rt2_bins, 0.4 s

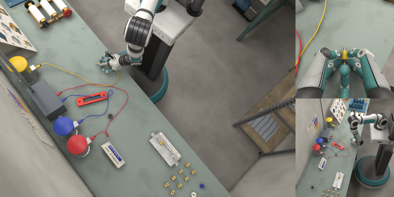R 372 -73 16, 37 -66 -66, -77 18 -61, 25, tips 0 -25 147, 23 -8 146, 10 13 146, 12 -17 93, -17 -6 146. Base. Camera 851 408 1323, -35 -9 -93, -62 77 16

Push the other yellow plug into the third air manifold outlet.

0 128 128 128 128 128 128 228 128 128 128 128 128 128 121 109 118 128 128 128 146 127 121 128 128 128
